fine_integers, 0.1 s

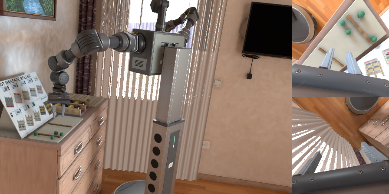R 344 -451 348, 0 0 -100, 0 100 0, 110. L 173 651 99, 0 -1 -100, 44 90 -1, 34. Base. Camera -1060 1475 601, 60 -76 -24, -76 -64 11
34407,-45120,34757,17,31411,14,11000,17349,65079,9892,7048,30604,-100,3397,0,0,0

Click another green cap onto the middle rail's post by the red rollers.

34444,-45105,34729,18,31414,11,11000,14351,67822,9219,7059,30622,26,3397,0,2,2
